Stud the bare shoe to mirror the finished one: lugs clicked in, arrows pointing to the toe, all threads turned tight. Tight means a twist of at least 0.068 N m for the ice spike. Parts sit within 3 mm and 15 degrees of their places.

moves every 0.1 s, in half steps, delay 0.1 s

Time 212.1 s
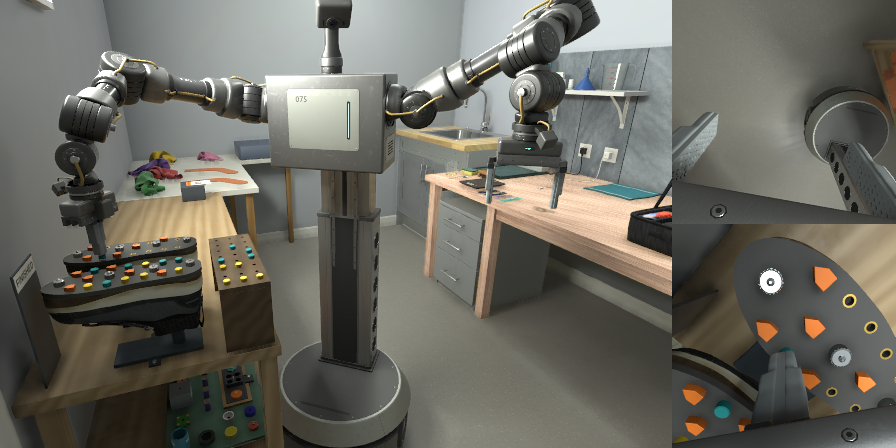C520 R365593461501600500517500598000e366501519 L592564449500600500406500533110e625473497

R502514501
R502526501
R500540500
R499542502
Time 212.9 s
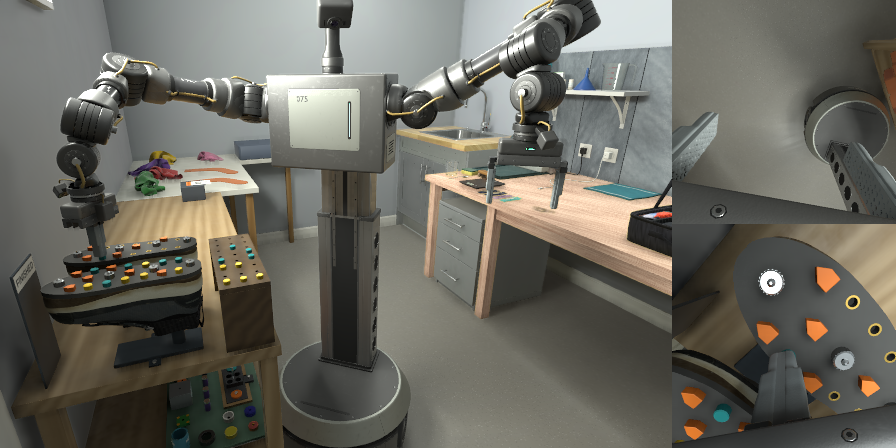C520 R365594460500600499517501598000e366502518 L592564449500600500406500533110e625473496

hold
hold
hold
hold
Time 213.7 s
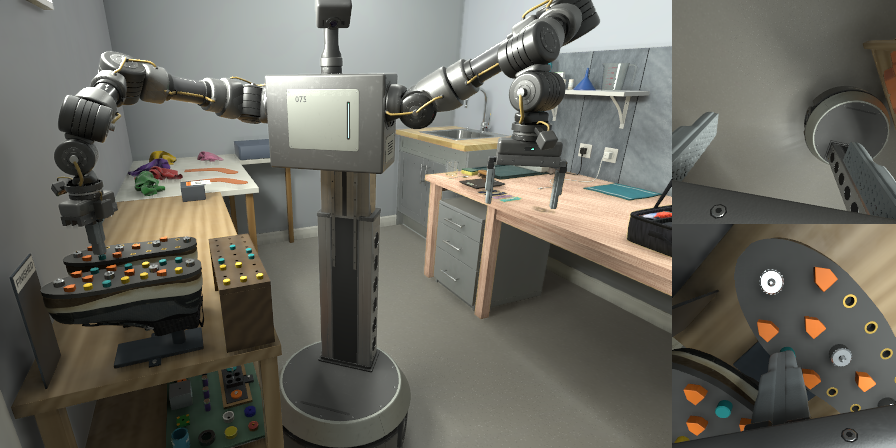C520 R365593461501600500517500598000e366501519 L592564449500600500406500533110e625473497

hold
hold
hold
R510500502500500500522
R524498504
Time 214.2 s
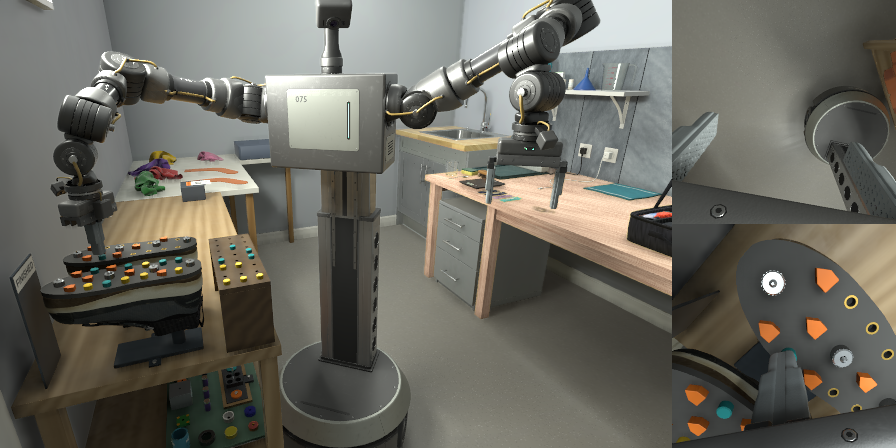C520 R365593460501600500517500598000e366501519 L592564449500600500406500533110e625473497

R556494507500502500500
R585492510500504500500
R611492515500504500500
R624492516500504500500
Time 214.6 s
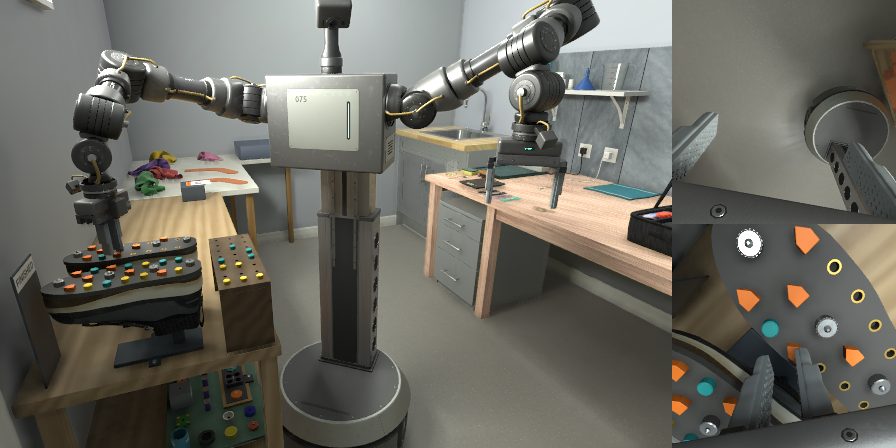C520 R375592462501600500519500598022e366500518 L592564449500600500406500533110e625473497

R626490515500506500500
R626492515
R627496517501504498500
R627500517501504498500e552494459
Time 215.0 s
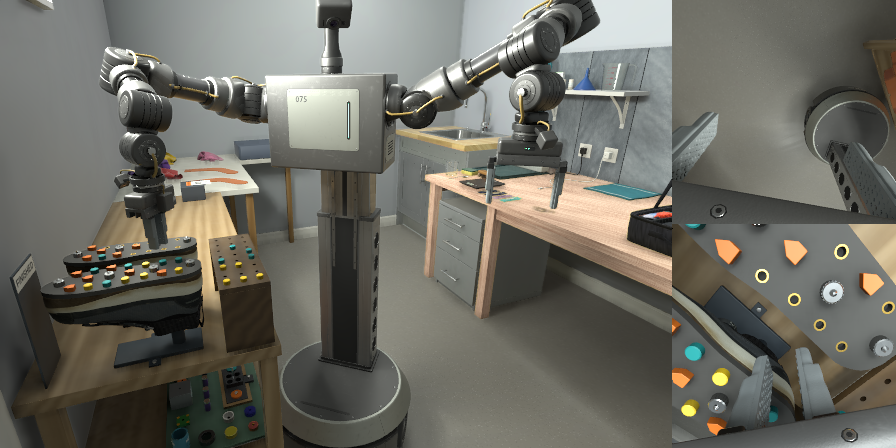C520 R400590465500600499522501598022e372498514 L592564449500600500406500533110e625472496

R617514515500506500500
R603528514
R572538509501502498500
R541538505501502498500
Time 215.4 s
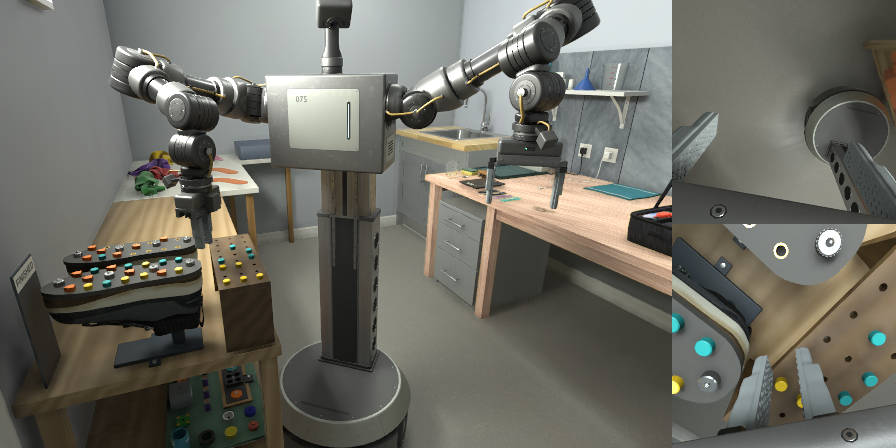C520 R424593468499600499525501597022e382499505 L592564449500600500406500533110e625473496

R514524502
R502510501
hold
hold
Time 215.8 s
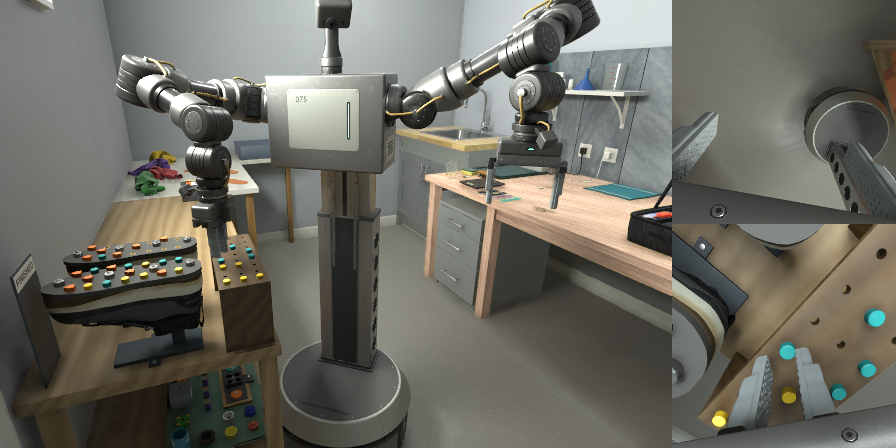C520 R429598468500600500526500597022e386503502 L592564449500600500406500533110e625473497

hold
hold
hold
R499498502
hold
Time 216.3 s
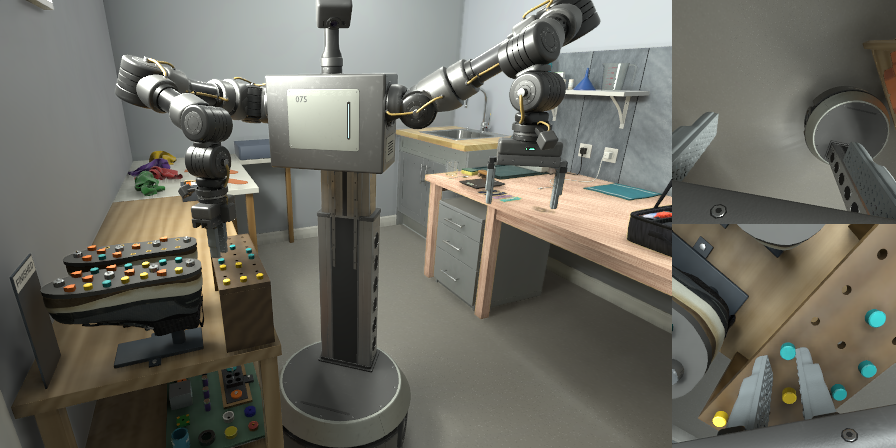C520 R429598468500600500526500597022e386503502 L592564449500600500406500533110e625473497

hold
hold
R501510503
R502520505 L500500500
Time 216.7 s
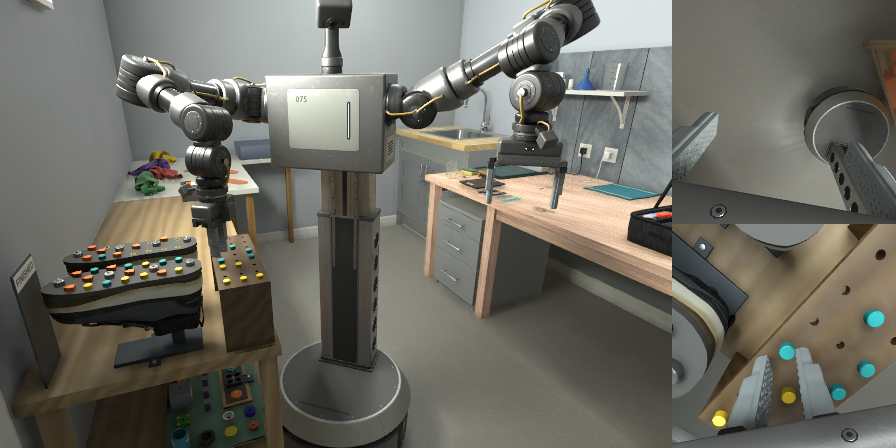C520 R429598468500600500526500597022e386503503 L592564449500600500406500533110e625473497

R502526505
R501522503
R500514500
R500508500500500500478
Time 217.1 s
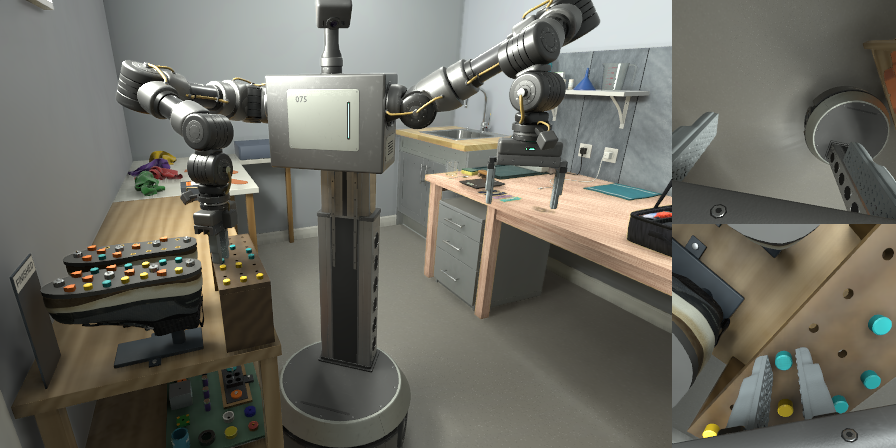C520 R430603469500600500526500597022e386506502 L592564449500600500406500533110e625473497

R500504500
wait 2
R500500500
R498488499
R493474501
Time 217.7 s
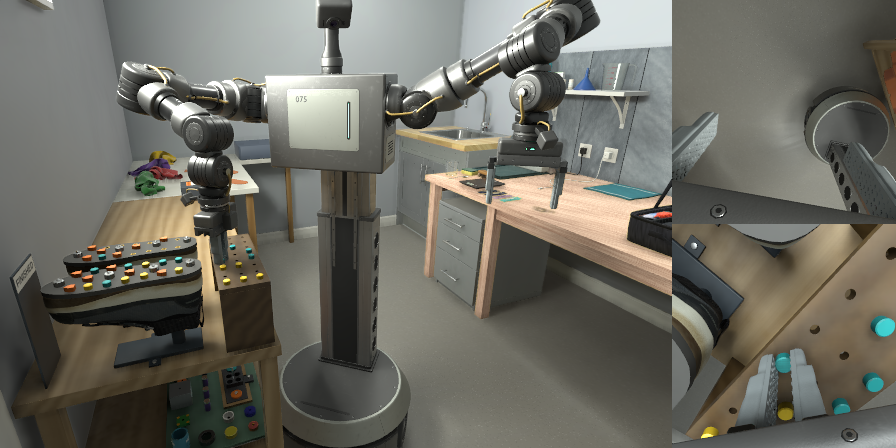C520 R430603469500600500526500597013e386507502 L592564449500600500406500533110e625473497

R470450504
R441436512
R405442518
R379462522
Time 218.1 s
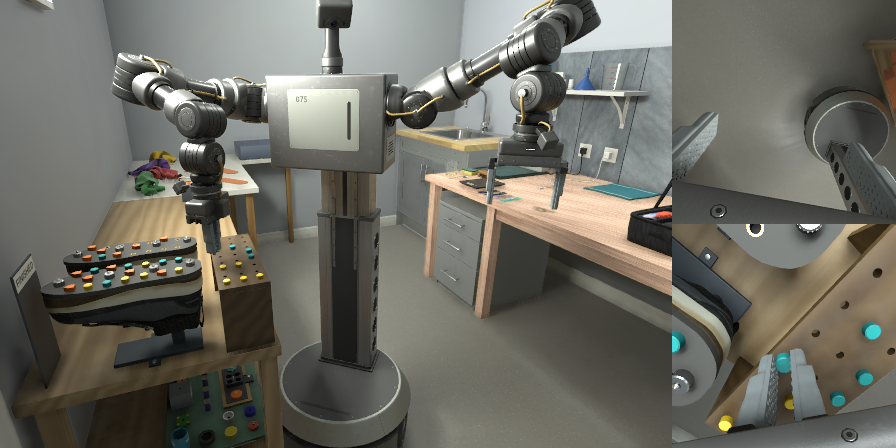C520 R424595470500600499526501597013e381501506 L592564449500600500406500533110e625473497

R365482525e422482575
R362496524
R362502524
R366504523
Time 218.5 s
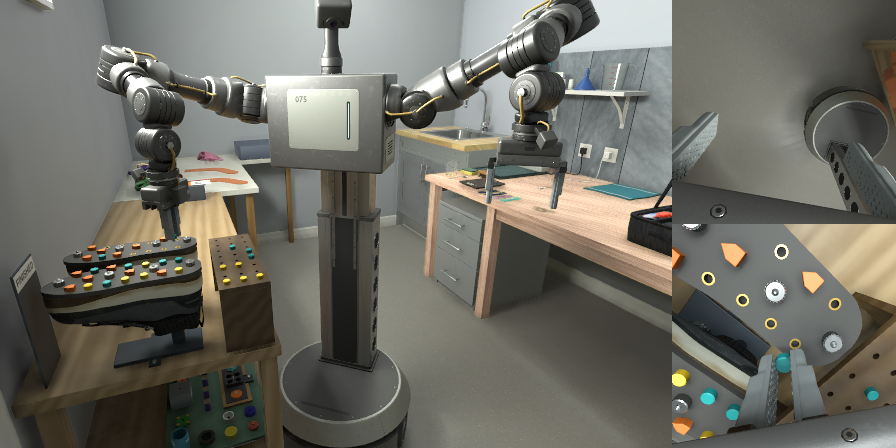C520 R398590475501600500526500597013e365497521 L592564449500600500406500533110e625473497

R372502524
R387502521
R419502516
R456502507
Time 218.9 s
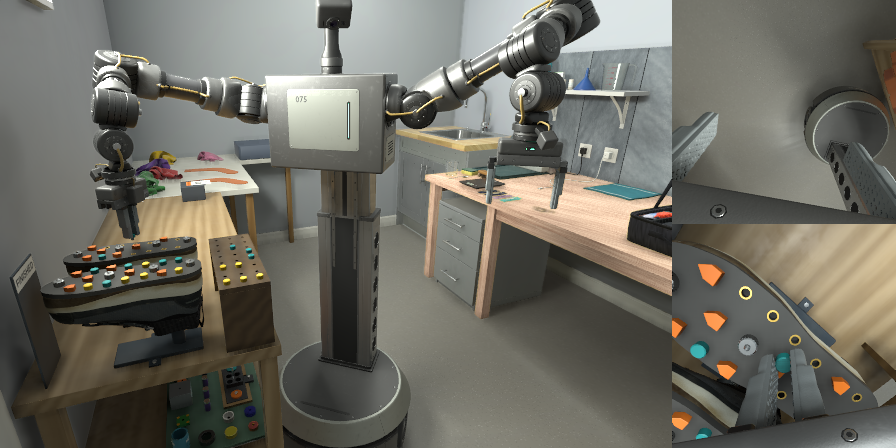C520 R372590479501600500526500597013e355499534 L592564449500600500406500533110e625473497

R484500502
hold
hold
hold
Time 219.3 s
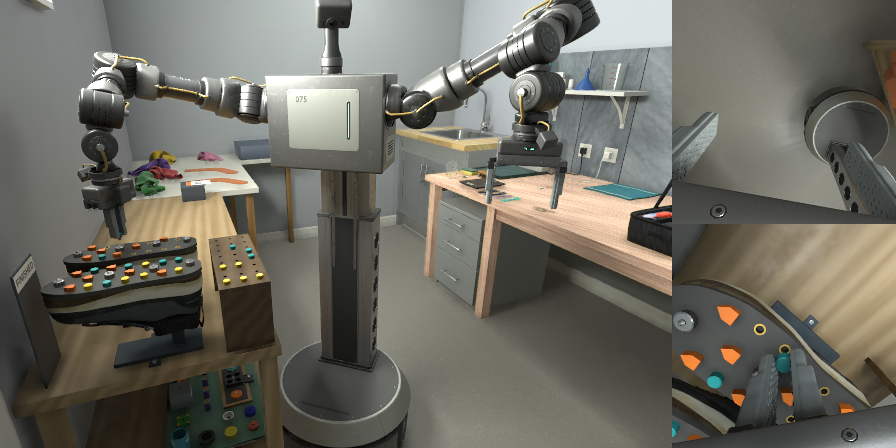C520 R366590480500600500526500597013e354499536 L592564449500600500406500533110e625473497

hold
R500510500
R500518500
R499522502
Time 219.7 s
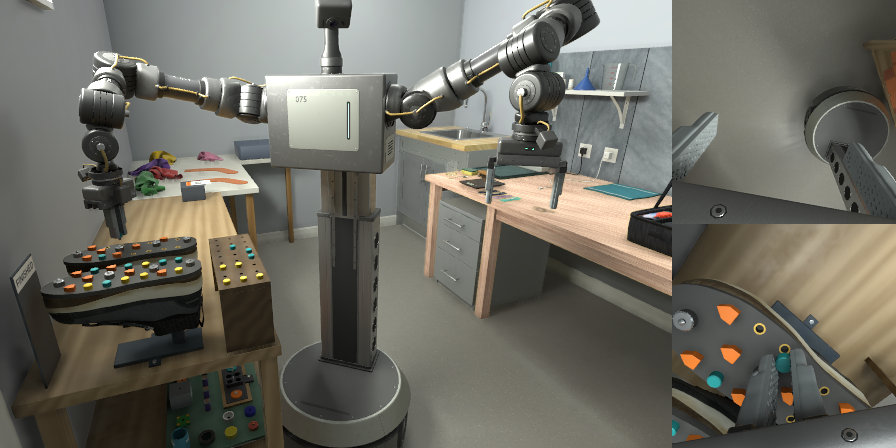C520 R366591480500600500526500597013e354499536 L592564449500600500406500533110e625473497

R499520502
R500518500
R500512500
R500508500
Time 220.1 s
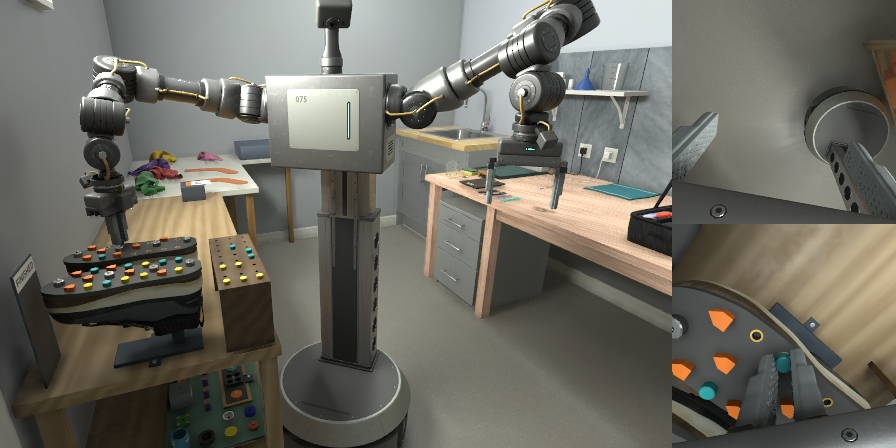C520 R366595480500600500526500597013e353502535 L592564449500600500406500533110e625473497

hold
hold
R500504500500500500510
R500504500500500500505
hold
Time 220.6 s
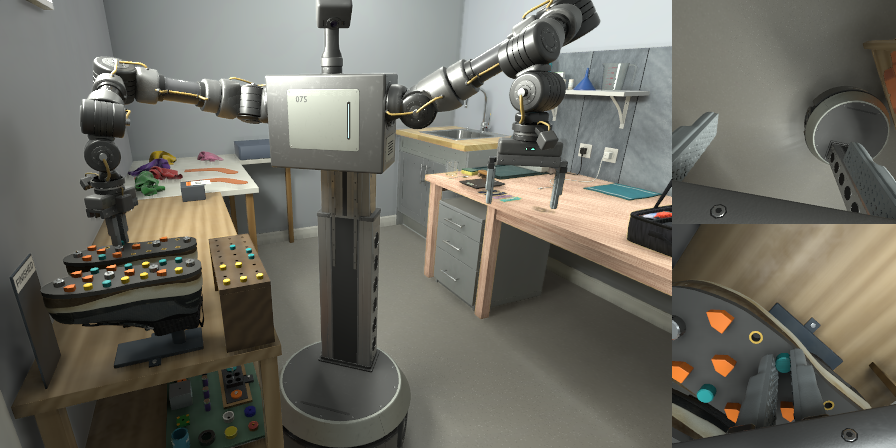C520 R366596480500600500526500597017e353502535 L592564449500600500406500533110e625473497

R500496500
R502488501
R502482501
R500482500
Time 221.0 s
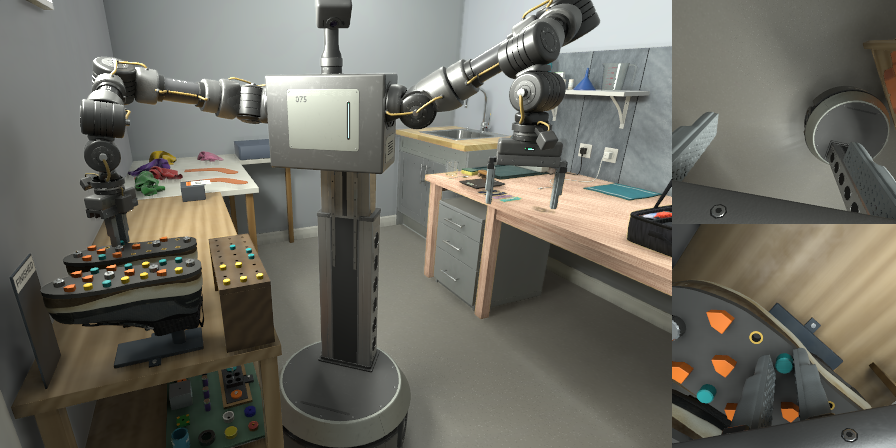C520 R366595480500600500526500597018e353502535 L592564449500600500406500533110e625473497

R500488500500500500482e501488503
Re502490501
R500500500
hold
